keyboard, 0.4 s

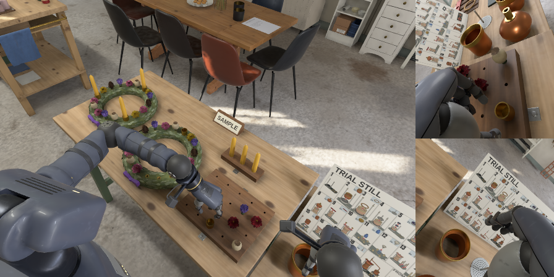R 297 653 225, 0 100 0, 65 0 76, 96, tips 15 -12 123, 21 106 124, 4 106 125, -13 107 122, -28 104 102. L 33 805 401, 0 100 0, -95 0 33, 25, tips 15 -19 124, 15 -74 125, 6 -44 74, -10 -40 66, -22 -40 59. Base. Camera 869, 3 73 68, 100 -4 0

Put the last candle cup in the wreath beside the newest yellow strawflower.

L> d6 f35 s8 x5 thumb 0 -5 0 index 0 2 0 ring -1 0 1 little 1 1 1
